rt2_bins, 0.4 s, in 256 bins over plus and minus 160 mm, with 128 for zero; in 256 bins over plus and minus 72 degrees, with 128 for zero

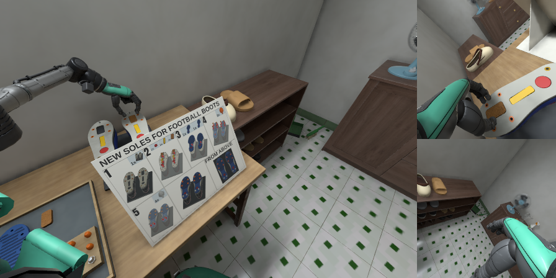R 480 -335 551, 0 0 -100, 100 0 0, 96, tips 15 -12 123, 21 106 124, 4 106 125, -13 107 122, -28 104 102. L 545 551 163, -2 1 -100, -79 62 2, 36, tips 15 -22 124, 23 -72 125, 6 -72 125, -10 -40 65, -22 -40 59. Base. Head 20 39. Camera 127 29 556, 66 27 -70, 34 -94 -4

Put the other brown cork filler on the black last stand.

0 128 128 128 128 128 128 0 128 128 128 128 128 128 128 128 128 128 128 128 128 128 128 107 131 132 128 128 129 159 128 128 128 128 128 128 128 128 128 128 128 128 129 129 129 128 128 128 128 128
